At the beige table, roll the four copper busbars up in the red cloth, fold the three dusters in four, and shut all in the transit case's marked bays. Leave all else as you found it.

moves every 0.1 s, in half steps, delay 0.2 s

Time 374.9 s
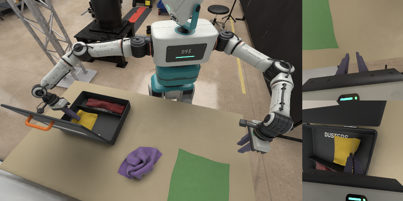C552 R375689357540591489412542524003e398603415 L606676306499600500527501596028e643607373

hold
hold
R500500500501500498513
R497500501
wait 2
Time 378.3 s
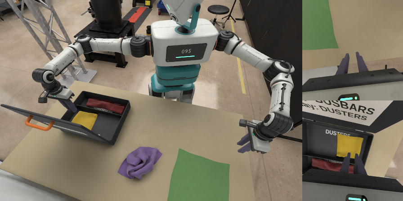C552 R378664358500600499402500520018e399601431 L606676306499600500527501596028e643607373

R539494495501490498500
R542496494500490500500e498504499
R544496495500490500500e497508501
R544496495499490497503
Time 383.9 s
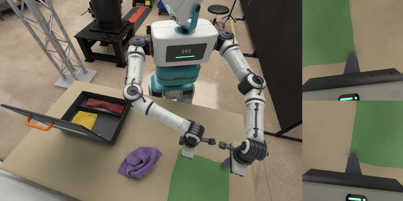C552 R537691305501600500468500405000e474614345 L586691288500600501531499595000e610614359

R500508500 L500508500
L500506500
hold
hold
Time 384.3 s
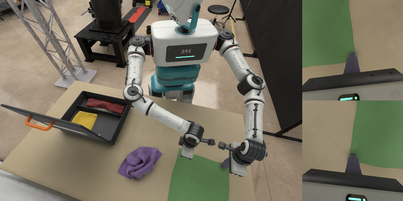C552 R537693305501600500468500405000e474615345 L586693288500600501532499595000e609615359

hold
R500502500 L500502500
L500504500
L500506500
R500502500 L500506500
hold
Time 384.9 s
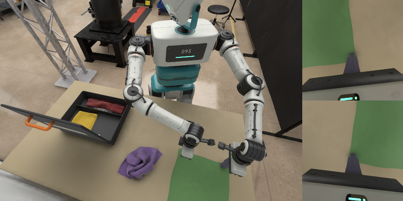C552 R537693305501600500468500405000e474615345 L586693288500600501532499595000e609616359

hold
R500502500
hold
R502502504 L502506504
R502502508 L503506509
R505502515 L505506518500498500500
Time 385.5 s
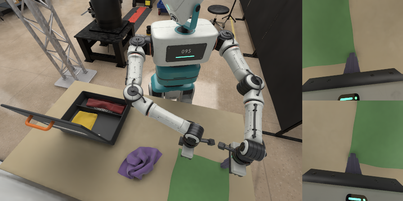C552 R537693305501600500468500405000e474615345 L586693288500600500532500595000e609616359

R506504523500498500500 L507506526
R508504532 L510506535
R509504537 L513506542
R510504540502498501500 L514506545502498501500
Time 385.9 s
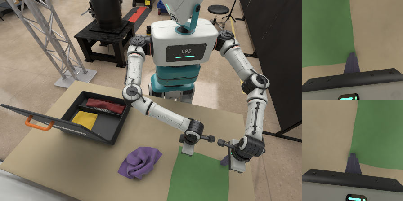C552 R539693309501600499469500405000e473616345 L587693292500600500531500595000e615616360

R510504543 L514506548
R510504543 L513506549
R510504543 L513506549503498499500
R510504543502498501500 L513506546
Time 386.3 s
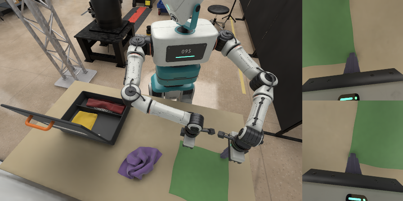C552 R541693318501600499470500405000e471616345 L590693302500600499530501595000e628617365

R511504541 L513506546
R511504541500498500500 L514506548502498501500
R510504543 L514506548
R510504543 L514506548503498499500
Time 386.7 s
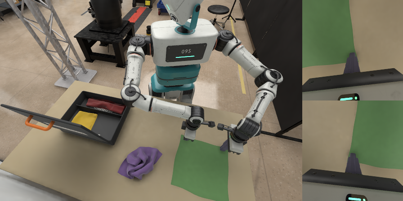C552 R543693327500600500471500404000e471616345 L592693311500600499529501596000e637618370

R512504544502498501500 L513506546
R512502544 L513506546
R511502541 L513506549
R511504541501498498500 L513506549503498499500
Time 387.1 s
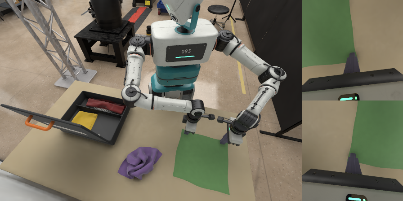C552 R546693336500600499472499404000e471617345 L595693321500600499528501596000e645618376

R510502540 L512506544
R509502534 L511506538502498501500
R507504526 L510506533
R505504518 L506506523
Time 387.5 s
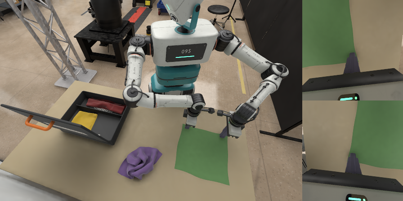C552 R548693345501600499473500404000e473618346 L597693330500600499527501596000e651618382

R504502512 L503506514
hold
hold
L502506504
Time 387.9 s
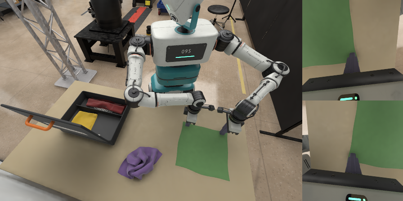C552 R549693348501600500473500404000e474618346 L598693334500600499526501596000e654618385

hold
L502504504
R499498497502498501500 L501500503
R499490497501498503510 L500494500501500498510
R498482492499500502507 L499484494501500498507
R495476485500500500514 L499476487500500500514
